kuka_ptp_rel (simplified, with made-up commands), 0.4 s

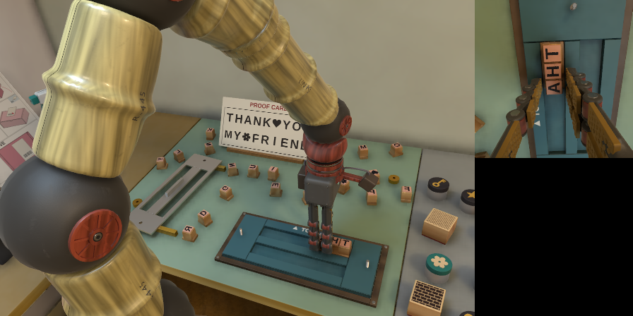R joints 38 -6 33 115 0 39 -109, 351 -248 43, -1 0 -100, -95 33 1, 32. Torso joints 132. Base. Camera -248 -199 675, 81 14 -57, 10 -99 -11

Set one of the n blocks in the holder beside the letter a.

PTP_REL {A1 -1.39, A2 -1.27, A3 -1.87, A4 -0.41, A5 0.04, A6 3.66, A7 3.34}
